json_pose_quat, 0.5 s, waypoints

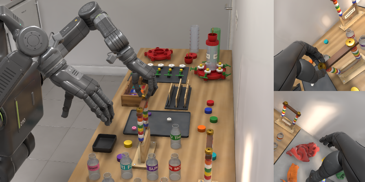R 436 -302 432, 0 0 -100, 100 0 0, 96, tips 15 -12 123, 21 106 124, 4 106 125, -13 107 122, -28 104 102. L 487 168 246, -1 0 -100, -99 15 1, 13, tips 15 -32 124, 25 -60 125, 7 -61 126, -10 -42 56, -22 -42 51. Base. Camera 745 -1080 914, -20 87 -46, 98 20 -5
{"right": {"position": [0.436, -0.302, 0.432], "rotation": [0.000, 0.707, 0.707, -0.001], "gripper": 0.096, "thumb": [0.015, -0.012, 0.123], "index": [0.021, 0.106, 0.124], "middle": [0.004, 0.106, 0.125], "ring": [-0.013, 0.107, 0.122], "little": [-0.028, 0.104, 0.102]}, "left": {"position": [0.487, 0.168, 0.246], "rotation": [0.003, 0.653, -0.757, -0.004], "gripper": 0.013, "thumb": [0.015, -0.032, 0.124], "index": [0.025, -0.060, 0.125], "middle": [0.007, -0.061, 0.126], "ring": [-0.010, -0.042, 0.056], "little": [-0.022, -0.042, 0.051]}, "base": [0.000, 0.000, 0.000]}

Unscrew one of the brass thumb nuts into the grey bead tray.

{"right": {"position": [0.436, -0.304, 0.432]}, "left": {"position": [0.488, 0.166, 0.247], "rotation": [0.001, 0.955, -0.295, 0.000], "gripper": 0.000, "thumb": [0.017, -0.049, 0.118], "index": [0.023, -0.052, 0.122], "middle": [0.006, -0.051, 0.122], "ring": [-0.010, -0.043, 0.056], "little": [-0.021, -0.041, 0.052]}}
